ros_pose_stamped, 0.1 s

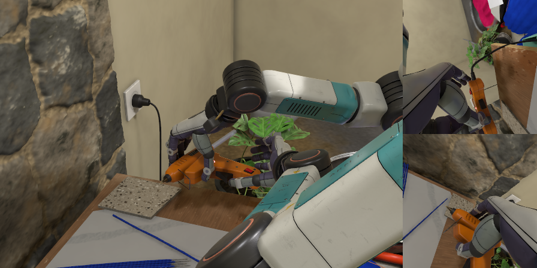R 608 -150 108, 2 9 -100, 96 -27 0, 62, tips 15 8 123, 21 84 123, 4 85 123, -12 86 120, -28 94 102. L 491 -162 115, 88 -20 -44, 26 96 8, 75, tips 15 -2 122, 21 -92 122, 4 -93 123, -12 -93 120, -28 -93 103. Camera 280 664 689, 30 -81 -50, -94 -33 -3
right_pose: {position: {x: 0.6085, y: -0.1505, z: 0.1081}, orientation: {x: -0.797, y: -0.602, z: -0.036, w: 0.029}}
right_gripper: {position: 0.0615}
right_thumb: {thumb_x: 0.0152, thumb_y: 0.0084, thumb_z: 0.1227}
right_index: {index_x: 0.0214, index_y: 0.0844, index_z: 0.1232}
right_middle: {middle_x: 0.0044, middle_y: 0.0855, middle_z: 0.1229}
right_ring: {ring_x: -0.0121, ring_y: 0.0862, ring_z: 0.1198}
right_little: {little_x: -0.0280, little_y: 0.0937, little_z: 0.1025}
left_pose: {position: {x: 0.4909, y: -0.1624, z: 0.1151}, orientation: {x: 0.131, y: 0.838, z: -0.036, w: 0.529}}
left_gripper: {position: 0.0750}
left_thumb: {thumb_x: 0.0149, thumb_y: -0.0025, thumb_z: 0.1223}
left_index: {index_x: 0.0211, index_y: -0.0924, index_z: 0.1222}
left_middle: {middle_x: 0.0041, middle_y: -0.0926, middle_z: 0.1230}
left_ring: {ring_x: -0.0124, ring_y: -0.0932, ring_z: 0.1196}
left_little: {little_x: -0.0284, little_y: -0.0930, little_z: 0.1028}

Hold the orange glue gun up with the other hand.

right_pose: {position: {x: 0.6085, y: -0.1506, z: 0.1088}, orientation: {x: -0.797, y: -0.602, z: -0.034, w: 0.029}}
right_gripper: {position: 0.0467}
right_thumb: {thumb_x: 0.0167, thumb_y: 0.0434, thumb_z: 0.1143}
right_index: {index_x: 0.0208, index_y: 0.0647, index_z: 0.1222}
right_middle: {middle_x: 0.0038, middle_y: 0.0729, middle_z: 0.1211}
right_ring: {ring_x: -0.0125, ring_y: 0.0822, ring_z: 0.1198}
right_little: {little_x: -0.0280, little_y: 0.0927, little_z: 0.1035}
left_pose: {position: {x: 0.5130, y: -0.1668, z: 0.1030}, orientation: {x: 0.132, y: 0.838, z: -0.038, w: 0.529}}
left_gripper: {position: 0.0749}
left_thumb: {thumb_x: 0.0151, thumb_y: -0.0023, thumb_z: 0.1223}
left_index: {index_x: 0.0211, index_y: -0.0923, index_z: 0.1222}
left_middle: {middle_x: 0.0041, middle_y: -0.0924, middle_z: 0.1230}
left_ring: {ring_x: -0.0124, ring_y: -0.0931, ring_z: 0.1196}
left_little: {little_x: -0.0283, little_y: -0.0930, little_z: 0.1029}
